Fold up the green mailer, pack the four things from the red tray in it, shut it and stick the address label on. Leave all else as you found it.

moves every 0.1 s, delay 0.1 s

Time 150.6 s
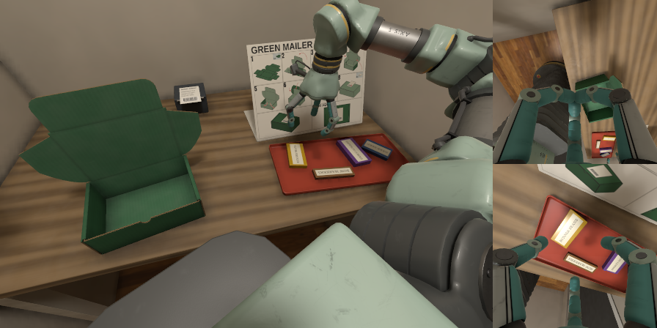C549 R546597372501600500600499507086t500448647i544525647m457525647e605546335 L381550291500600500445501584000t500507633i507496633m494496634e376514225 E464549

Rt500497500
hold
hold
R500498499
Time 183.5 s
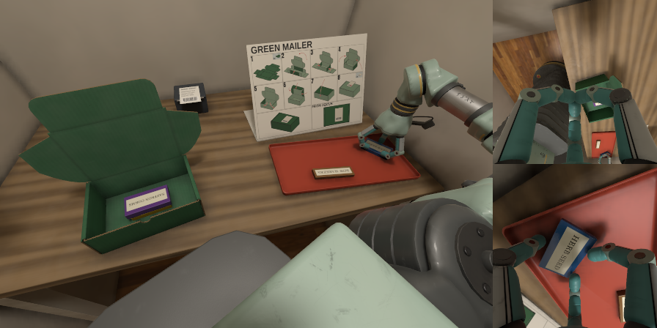C549 R608624375500600500435500424060t500444647i524514633m474515633e625567307 L381550291500600500445501584000t500508633i507496633m494496633e375514225 E464549

Rt500495500i495497500m505498500
Rt500493500i495497500m505498500
Rt500492500i495497500m505497500
Rt500492500i495497500m504497500
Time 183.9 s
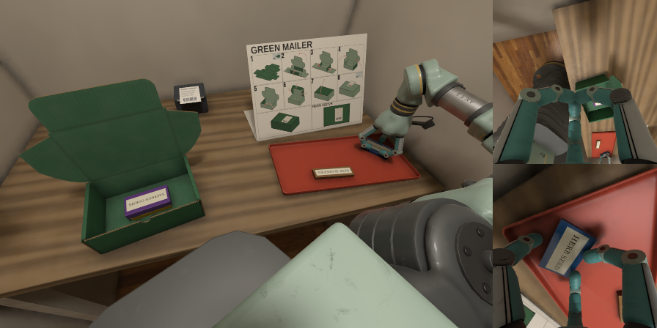C549 R608624375500600500435500424055t500438647i518510633m479512633e625567307 L381550291500600500445501584000t500508633i507496633m494496633e375514225 E464549

Rt500493500i495497500m504497500
Rt500494500i495497500m505497500
Rt500495500i495497500m505497500
Rt500496500i495497500m505497500
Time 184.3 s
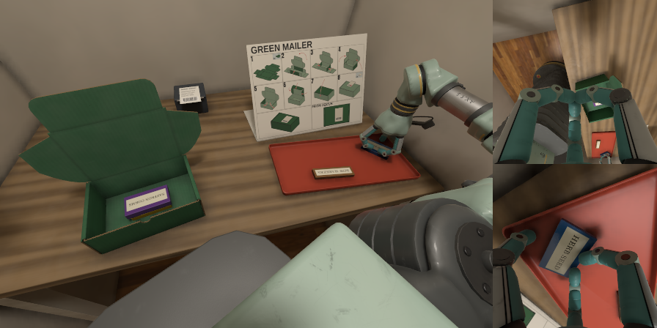C549 R608624375500600500435500424053t500429647i512507633m485509633e625567307 L381550291500600500445501584000t500508633i507496633m494496633e375514225 E464549

Rt500497500i495497500m505497500
Rt500497500i495497500m505497500
Rt500497500i495497500m505497500
Ri496498499m505497499
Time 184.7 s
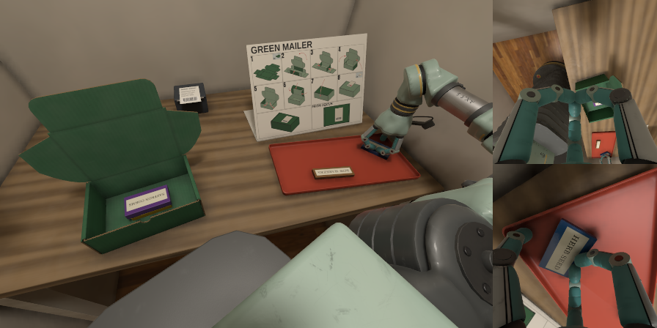C549 R608624375500600500435500424047t500424647i506504633m490505633e625567307 L381550291500600500445501584000t500508633i507496633m494496633e375514225 E464549

Rt500497500m505497499
Rt500500501i497499498m502499498
Rt500505502i494497496m505498496
Rt500502500i498500499m504499499
hold
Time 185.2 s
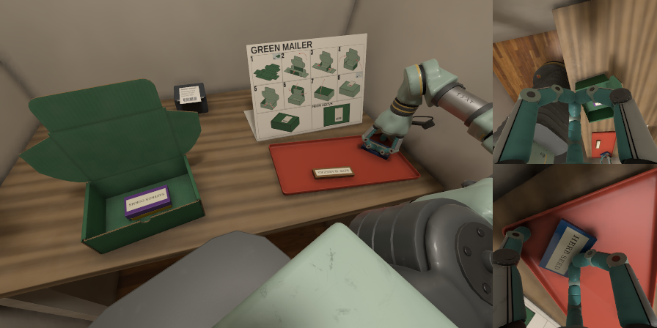C549 R608624375500600500435500424044t500423648i505502633m492503633e625567307 L381550291500600500445501584000t500508633i507496633m494496633e375514225 E464549

Rm504499500
Rt500500499
hold
Rt500499500
Rt500500501i495499496m504498496
Rt500499500i498500499m502499499
Rt500501500
Rt500500499i498501499
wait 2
Rt500501500
Rt500502500
